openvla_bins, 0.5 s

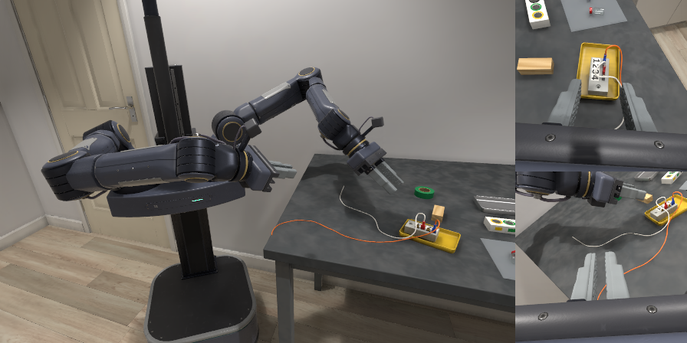R 70 -1 636, 81 9 58, 44 56 -70, 9. L 349 35 715, 62 74 -27, -67 31 -67, 42. Camera 445, -6 -92 -38

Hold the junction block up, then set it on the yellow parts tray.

128 128 128 128 128 128 22 126 124 127 128 128 128 98
